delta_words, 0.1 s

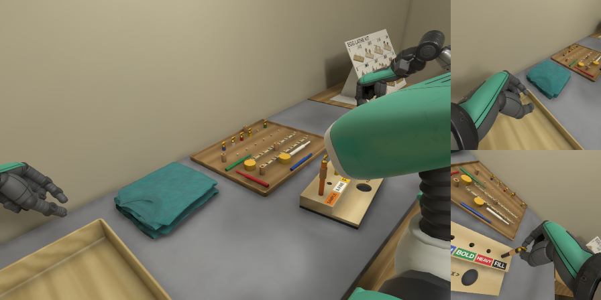R 391 331 807, 0 99 12, -68 -9 72, 1, tips 14 36 124, 16 58 126, 7 44 67, -10 41 60, -21 40 54. L -305 298 390, 53 82 23, 39 1 -92, 11, tips 15 -28 125, 15 -65 125, 6 -44 74, -10 -40 66, -22 -39 60. Base. Camera 489, -3 48 88, 100 7 0

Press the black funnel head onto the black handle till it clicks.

R left 26 up 8 near 1 tipnear 2 tipleft 1 open 8t501495500i499506500m500499503r500500502l500500502 L down 1 close 1t500500500i500500501m500500500r500500500l500500500 B500500500
